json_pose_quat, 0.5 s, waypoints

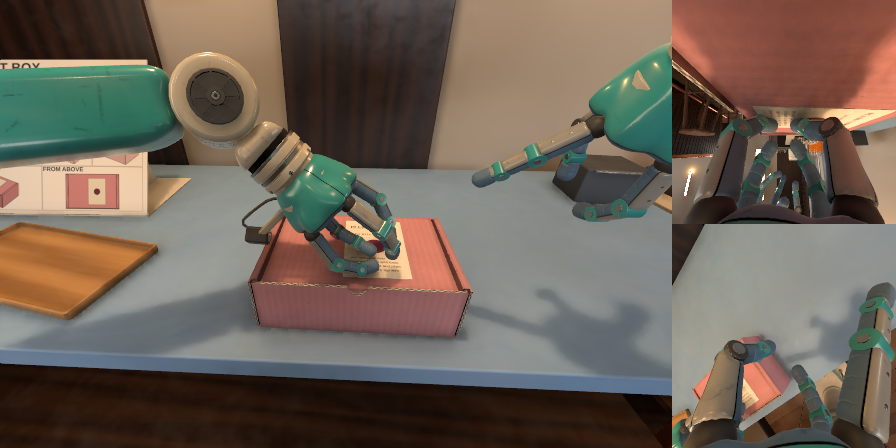R 431 -227 1009, 48 -2 -88, -88 2 -48, 29, tips 0 -21 123, 96 0 109, 0 21 123, -96 0 109. L 432 -39 931, -1 -71 -71, 73 48 -49, 24, tips 0 18 122, 18 0 123, 0 -19 123, -20 0 123. Base. Head 2 31. Camera 166 2 1127, 85 2 -52, 3 -100 0
{"right": {"position": [0.431, -0.227, 1.009], "rotation": [0.168, -0.675, 0.696, -0.179], "gripper": 0.029, "thumb": [0.000, -0.021, 0.123], "index": [0.096, 0.000, 0.109], "middle": [0.000, 0.021, 0.123], "ring": [-0.096, 0.000, 0.109]}, "left": {"position": [0.432, -0.039, 0.931], "rotation": [0.146, 0.367, 0.848, -0.355], "gripper": 0.024, "thumb": [0.000, 0.018, 0.122], "index": [0.018, 0.000, 0.123], "middle": [0.000, -0.019, 0.123], "ring": [-0.020, 0.000, 0.123]}, "base": [0.000, 0.000, 0.000], "head": [0.026, 0.549]}

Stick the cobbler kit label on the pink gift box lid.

{"right": {"position": [0.431, -0.226, 1.010], "index": [0.097, 0.000, 0.108]}, "left": {"position": [0.429, 0.037, 0.978], "rotation": [0.146, 0.367, 0.848, -0.354], "gripper": 0.050, "thumb": [0.000, 0.032, 0.123], "index": [0.032, 0.000, 0.124], "middle": [0.000, -0.032, 0.123], "ring": [-0.032, 0.000, 0.123]}, "head": [0.029, 0.547]}
